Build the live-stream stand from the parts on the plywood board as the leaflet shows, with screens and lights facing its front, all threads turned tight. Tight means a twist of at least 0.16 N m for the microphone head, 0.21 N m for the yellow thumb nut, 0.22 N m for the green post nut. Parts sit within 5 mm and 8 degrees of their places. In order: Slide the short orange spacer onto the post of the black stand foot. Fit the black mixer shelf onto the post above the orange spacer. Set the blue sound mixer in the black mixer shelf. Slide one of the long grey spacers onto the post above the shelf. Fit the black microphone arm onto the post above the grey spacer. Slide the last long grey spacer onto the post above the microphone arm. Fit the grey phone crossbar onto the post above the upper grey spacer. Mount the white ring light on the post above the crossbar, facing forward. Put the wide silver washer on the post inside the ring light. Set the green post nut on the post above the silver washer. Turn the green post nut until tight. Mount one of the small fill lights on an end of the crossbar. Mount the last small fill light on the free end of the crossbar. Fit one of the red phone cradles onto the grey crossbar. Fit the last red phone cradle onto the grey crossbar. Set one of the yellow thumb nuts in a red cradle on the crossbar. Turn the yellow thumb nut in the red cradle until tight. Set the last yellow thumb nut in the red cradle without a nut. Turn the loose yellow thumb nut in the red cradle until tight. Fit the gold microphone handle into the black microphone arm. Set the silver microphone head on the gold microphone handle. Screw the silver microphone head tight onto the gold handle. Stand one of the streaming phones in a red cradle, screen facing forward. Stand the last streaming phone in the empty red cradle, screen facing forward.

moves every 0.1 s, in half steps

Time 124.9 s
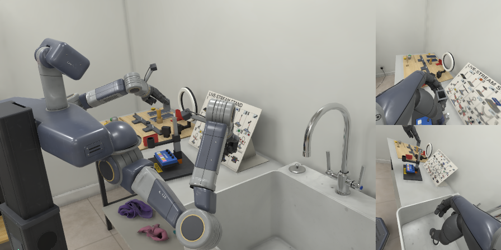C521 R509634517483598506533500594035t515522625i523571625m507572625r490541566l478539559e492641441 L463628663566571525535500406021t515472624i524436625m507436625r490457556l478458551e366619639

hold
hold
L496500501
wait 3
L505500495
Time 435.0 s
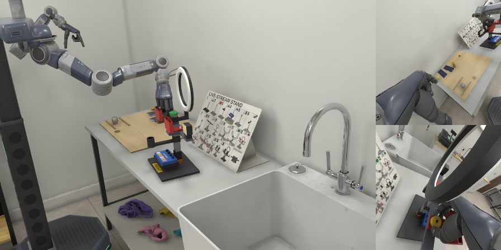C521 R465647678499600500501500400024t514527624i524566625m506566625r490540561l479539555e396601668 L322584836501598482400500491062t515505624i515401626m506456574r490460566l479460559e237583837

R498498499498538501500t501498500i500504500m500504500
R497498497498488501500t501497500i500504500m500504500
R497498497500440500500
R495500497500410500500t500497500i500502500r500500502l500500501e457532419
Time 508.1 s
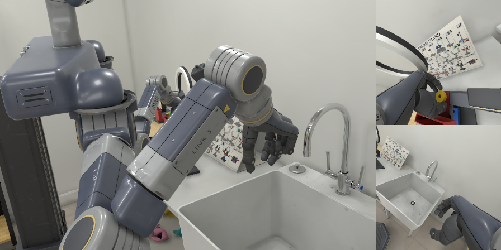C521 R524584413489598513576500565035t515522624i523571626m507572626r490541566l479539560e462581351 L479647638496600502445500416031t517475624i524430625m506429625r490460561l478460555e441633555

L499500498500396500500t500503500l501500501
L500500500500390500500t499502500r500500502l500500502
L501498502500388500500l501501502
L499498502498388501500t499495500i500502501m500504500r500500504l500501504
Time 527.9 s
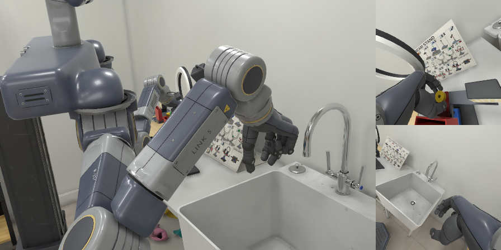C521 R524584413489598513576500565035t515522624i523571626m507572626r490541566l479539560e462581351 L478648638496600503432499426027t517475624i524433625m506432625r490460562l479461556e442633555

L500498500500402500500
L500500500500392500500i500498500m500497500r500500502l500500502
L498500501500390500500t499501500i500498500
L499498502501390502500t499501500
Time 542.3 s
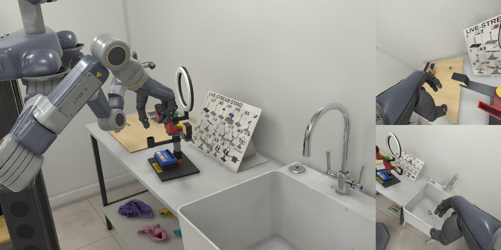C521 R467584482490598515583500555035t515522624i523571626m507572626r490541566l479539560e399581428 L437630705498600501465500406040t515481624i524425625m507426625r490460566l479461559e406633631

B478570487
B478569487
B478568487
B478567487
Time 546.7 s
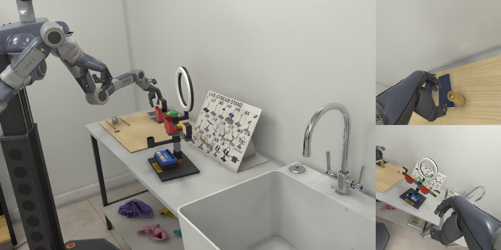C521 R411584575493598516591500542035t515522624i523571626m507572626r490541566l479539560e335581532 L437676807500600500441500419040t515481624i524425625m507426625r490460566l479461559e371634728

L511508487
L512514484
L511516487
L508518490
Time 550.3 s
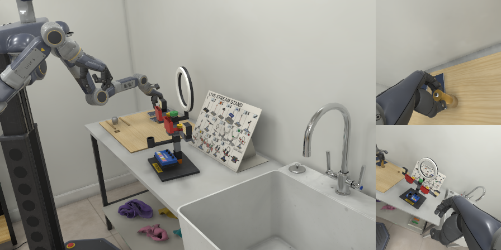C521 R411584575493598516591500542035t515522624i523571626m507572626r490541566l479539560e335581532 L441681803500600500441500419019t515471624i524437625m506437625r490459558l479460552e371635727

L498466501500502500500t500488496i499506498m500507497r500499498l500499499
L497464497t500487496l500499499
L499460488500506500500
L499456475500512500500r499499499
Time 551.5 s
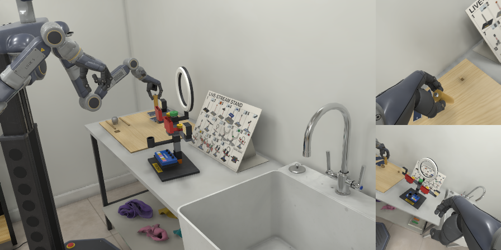C521 R411584575493598516591500542035t515522624i523571626m507572626r490541566l479539560e336581532 L441653770500600501410500457019t515471624i523437625m506438625r490458556l478458551e363639719

L501462421500536500500
L501462421500536500500
L500460419498538501500
L500458417498538501500
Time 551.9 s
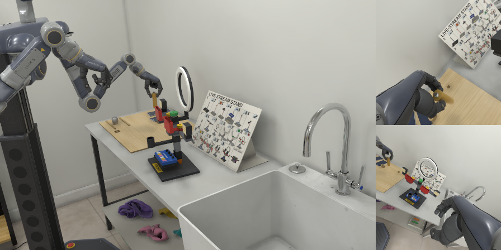C521 R411584575493598516591500542035t515522624i523571626m507572626r490541566l479539560e336581532 L442645751500600501401500484019t515471624i523437625m506438625r490458556l478458551e363639718

L501456413498536501500
L500456411498534501500
L499458415498530501500
L500462425500524500500
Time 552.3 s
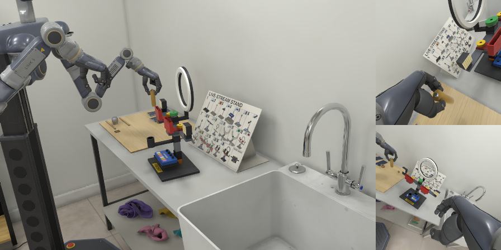C521 R411584575493598516591500542035t515522624i523571626m507572626r490541566l479539560e336581532 L442636732500600501400500508019t515471624i523437625m506438625r490458556l478458551e365638718

L501472442500516500500
L500482463498510501500
L499490482
hold
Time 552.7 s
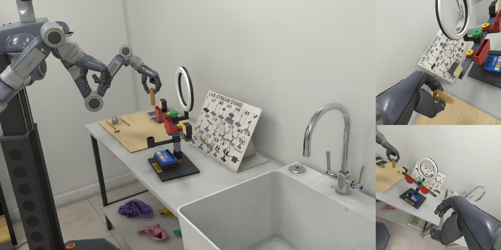C521 R411584575493598516591500542035t515522624i523571626m507572626r490541566l479539560e335581532 L443632725500600500401500515019t515471624i523437625m506438625r490458556l478458551e368638717

hold
hold
hold
hold
B498503501
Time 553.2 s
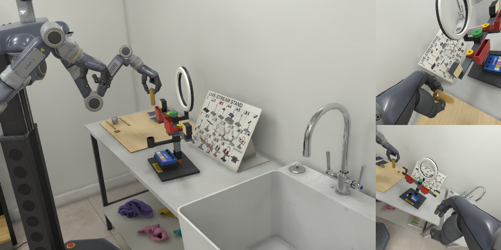C521 R411584575493598516591500542035t515522624i523571626m507572626r490541566l479539560e335581532 L443633725500600500401500515019t515471624i523437625m506438625r490458556l478458551e368638717

B497507502
B497507501
hold
hold
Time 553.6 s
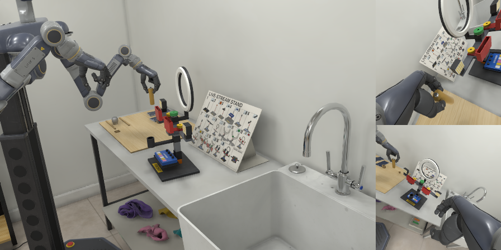C521 R410583579493599515590500543035t515522624i523571626m507572626r490541566l479539560e335581534 L441633728500600500401500514019t515471624i523437625m506438625r490458556l478458551e367638720

hold
hold
hold
hold
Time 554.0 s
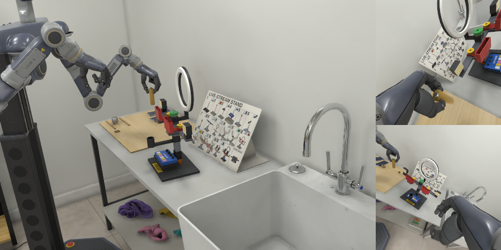C521 R411584577493598516590500543035t515522624i523571626m507572626r490541566l479539560e335581534 L442632727500600500401500515019t515471624i523437625m506438625r490458556l478458551e367638719

L495498505
hold
hold
L498496501
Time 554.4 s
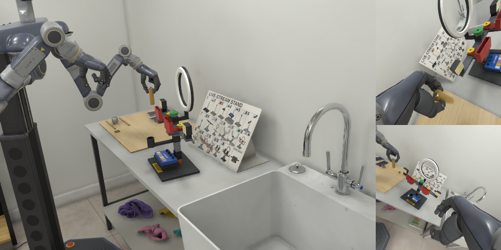C521 R410584578493598516590500543035t515522624i523571626m507572626r490541566l479539560e335581534 L441632727500600500401500515019t515471624i523437625m506438625r490458556l478458551e367637719

L499484496500502500500
L498468494500506500500
L498460486500510500500
L498458478500510500500
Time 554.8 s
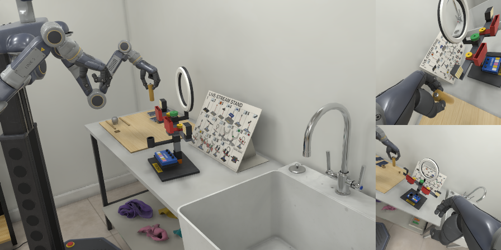C521 R411584577493598516590500543035t515522624i523571626m507572626r490541566l479539560e335581534 L442626725500600500402500520019t515471624i523437625m506438625r490458556l478458551e371636721

L499464465500512500500
L498470455500514500500
L499476444500518500500
L500482434498522501500
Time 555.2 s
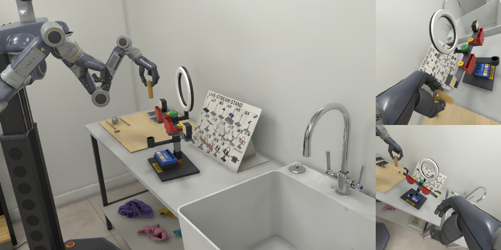C521 R411584577493598516590500543035t515522624i523571626m507572626r490541566l479539560e335581534 L442620714500600501405500531019t515471624i523437625m506438625r490458556l478458551e377633720

L499490421498526501500
L501496413500530500500
L502496408499532498500
L500496409498534499500
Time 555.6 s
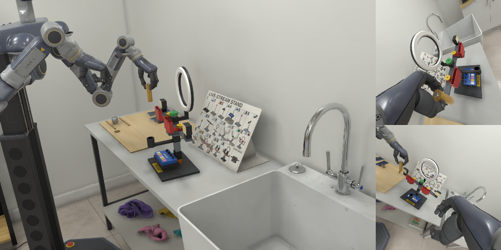C521 R411584577493598516590500543035t515522624i523571626m507572626r490541566l479539560e335581534 L443619694500600500415500553019t515471624i523437625m506438625r490458556l478458551e381631716

L500498409498536501500
L500500411500536500500
L500500411499534498500
L500500411498534499500
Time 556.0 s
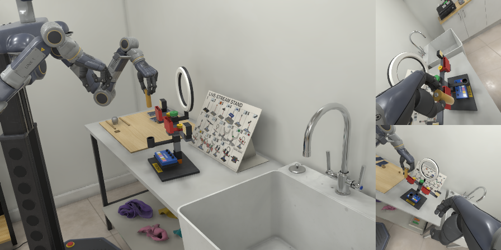C521 R411584577493598516590500543035t515522624i523571626m507572626r490541566l479539560e335581534 L443619673500600501432500573019t515471624i523437625m506438625r490458556l478458551e385629712

L499500415498532499500
L499504421498528499500
L499512430500526500500
L500518440500522500500
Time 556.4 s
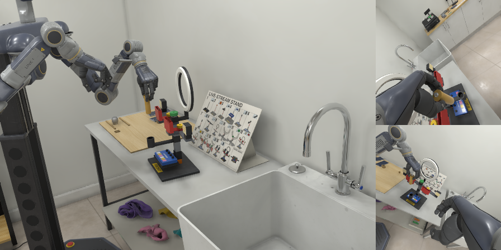C521 R411584577493598516590500543035t515522624i523571626m507572626r490541566l479539560e335581534 L444621656500600501450499586019t515471624i523437625m506438625r490458556l478458551e388626707

L499524452498518499500
L497532466498516499500
L497540480498514501500
L498548492500512500500
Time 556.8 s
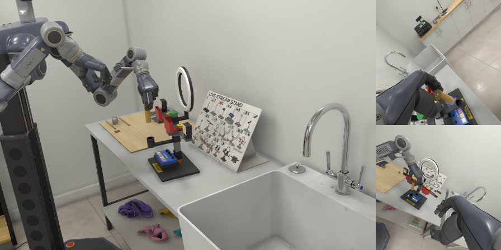C521 R410584577493598516590500543035t515522624i523571626m507572626r490541566l479539560e335581534 L444629648500600500460500592019t515471624i523437625m506438625r490458556l478458551e387627705

L498558499499512498500
L498566501498512499500
L499556502
L497538503500502500500
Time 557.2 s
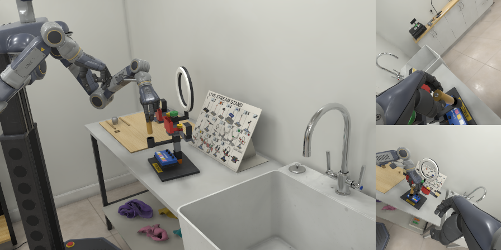C521 R411584577493598516590500543035t515522624i523571626m507572626r490541566l479539560e335581534 L444642648500600499467501594019t515471624i523437625m506438625r490458556l478458551e382631707

L497518503
hold
hold
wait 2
L498506501
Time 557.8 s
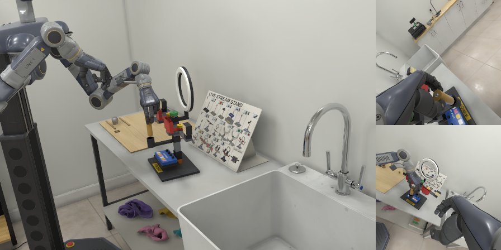C521 R411584577493598516590500543035t515522624i523571626m507572626r490541566l479539560e335581534 L444644648500600500467501594019t515471624i523437625m506438625r490458556l478458551e381631707

L498512499
L496510499
L496504501
L498502501
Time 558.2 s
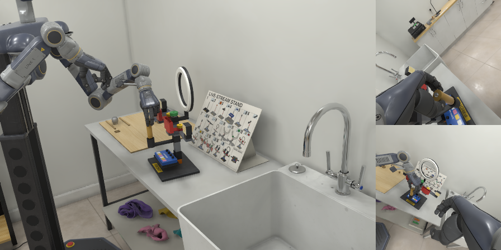C521 R411584577493598516590500543035t515522624i523571626m507572626r490541566l479539560e335581534 L444646648500600500467501594019t515471624i523437625m506438625r490458556l478458551e379632707

L499504502
hold
L499502504
L497500503
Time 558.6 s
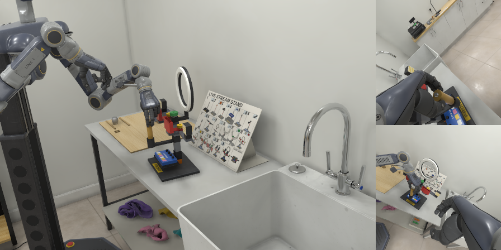C521 R411584577493598516590500543035t515522624i523571626m507572626r490541566l479539560e335581534 L444647648500600500467500594019t515471624i523437625m506438625r490458556l478458551e379632707

hold
L494498502
L496500499
L499500498
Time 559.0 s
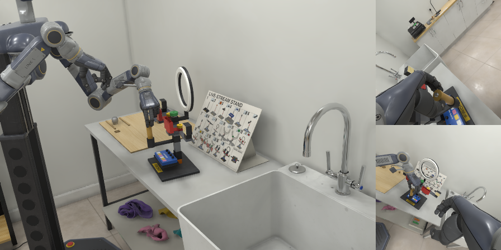C521 R410584577493598516590500543035t515522624i523571626m507572626r490541566l479539560e335581534 L443647648500600500467500594019t515471624i523437625m506438625r490458556l478458551e379632707

L502500501
L501504504
L497508503
L495510504
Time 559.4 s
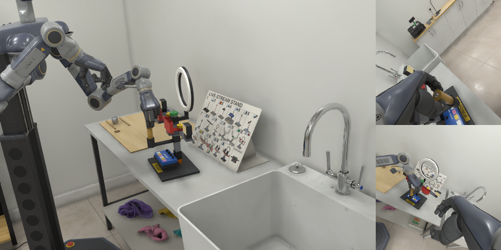C521 R411584577493598516590500543035t515522624i523571626m507572626r490541566l479539560e335581534 L444649648500600500467500594019t515471624i523437625m506438625r490458556l478458551e379633707

L497510503
L499510502
L499512502
L499516502
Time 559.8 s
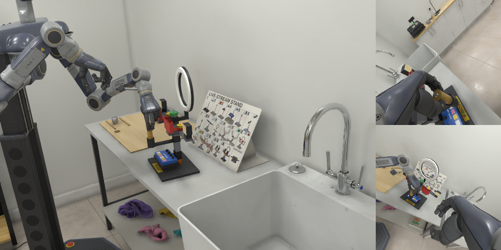C521 R411584577493598516590500543035t515522624i523571626m507572626r490541566l479539560e335581534 L444652648500600500467500594019t515471624i523437625m506438625r490458556l478458551e377633708

L497520503
L496514501
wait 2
L499500502
hold
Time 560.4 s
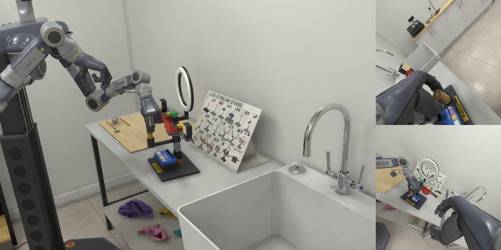C521 R410584577493598516590500543035t515522624i523571626m507572626r490541566l479539560e335581534 L444654648500600500467500594019t515471624i523437625m506438625r490458556l478458551e376634708

hold
Lt501491498i500504499m500506498
Lt500497499i500501499m500502499
Lt500501500i500499500m500499500
Lt500502500i500498500m500498500
Lt500503500i500497500m500497500
Lt500504500i500495500m500496500
Lt500505500i500494500m500493500r500500503l500501504
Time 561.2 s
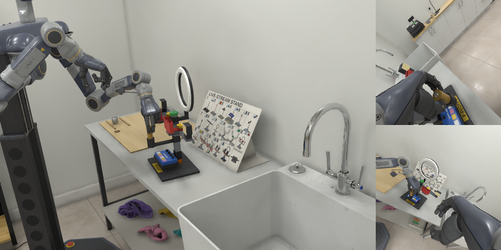C521 R411584577493598516590500543035t515522624i523571626m507572626r490541566l479539560e335581534 L444654648500600500467500594026t515475624i524434625m506434625r490458556l478458551e376634708

Lr500501504l500501503
Li500497500m500496500r500502507l501502506
Lr500501504l500500503
Lr500500504l500500503
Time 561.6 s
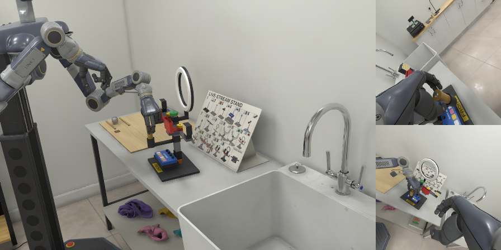C521 R410584577493598516590500543035t515522624i523571626m507572626r490541566l479539560e335581534 L444654648500600500467500594035t515478624i524429625m506429625r490459562l478460556e376634708

L499488502r500500502l500500502
L499478502r500500502
L499470502r500500502
L496466501r500500502l501500501
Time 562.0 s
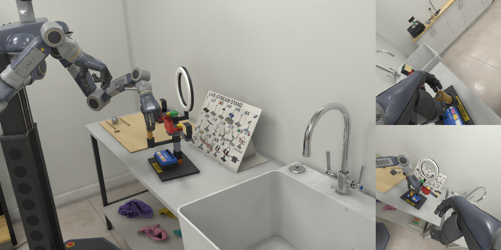C521 R411584577493598516590500543035t515522624i523571626m507572626r490541566l479539560e335581534 L444650648500600500467500594035t515479624i524429625m506428625r490459565l478460558e378633707

L498456501
L499452502r500501501
L497460503l500501501
L497470503
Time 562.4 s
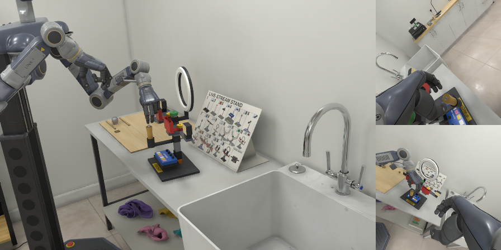C521 R411584577493598516590500543035t515522624i523571626m507572626r490541566l479539560e335581534 L444641648500600500467501594035t515479624i524429625m506428625r490460566l479461559e382631707

L499482502
hold
hold
hold
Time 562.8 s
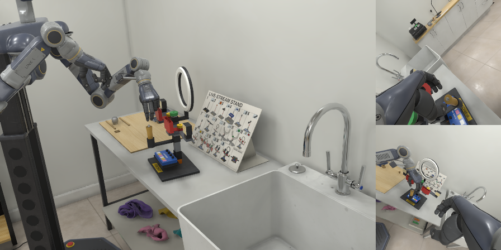C521 R411584577493598516590500543035t515522624i523571626m507572626r490541566l479539560e335581534 L444639648500600500467501594035t515479624i524429625m506428625r490460566l478461560e383630706

Le507496509
Le514492529
Le522488542
L499498502e523484546
